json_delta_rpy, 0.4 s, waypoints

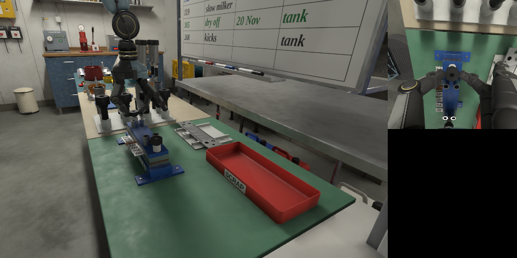R 668 116 128, 0 1 -100, 99 -15 0, 30, tips 0 -29 175, 30 104 173, 0 24 177, -30 108 170. Base. Camera 386 -614 380, 56 73 -40, 80 -60 1

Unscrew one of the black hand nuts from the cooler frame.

{"arm": {"position": {"x": -0.6, "y": -0.5, "z": 4.9}, "grip": 0.10, "thumb": {"thumb_x": 0.0, "thumb_y": 8.1, "thumb_z": -2.0}, "index": {"index_x": 0.0, "index_y": 4.6, "index_z": -3.7}, "middle": {"middle_x": 0.0, "middle_y": -17.1, "middle_z": -5.2}, "ring": {"ring_x": 0.0, "ring_y": -9.7, "ring_z": 4.8}}, "base": {"forward": 0.1, "left": 0.0, "turn_left": 0.0}}
